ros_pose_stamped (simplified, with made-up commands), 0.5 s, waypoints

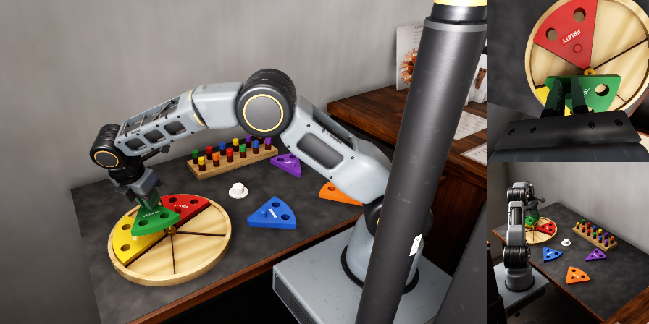R 450 376 103, 13 -29 -95, -85 -52 4, 15. Base. Camera -251 493 621, 74 -41 -53, -50 -87 -3
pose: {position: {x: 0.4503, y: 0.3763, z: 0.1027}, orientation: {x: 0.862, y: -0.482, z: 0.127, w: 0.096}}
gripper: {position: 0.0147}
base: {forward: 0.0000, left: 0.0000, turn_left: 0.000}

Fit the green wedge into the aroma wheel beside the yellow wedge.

pose: {position: {x: 0.3682, y: 0.3828, z: 0.0865}, orientation: {x: 0.659, y: -0.736, z: 0.078, w: 0.136}}
gripper: {position: 0.0000}
base: {forward: 0.0002, left: 0.0000, turn_left: 0.000}
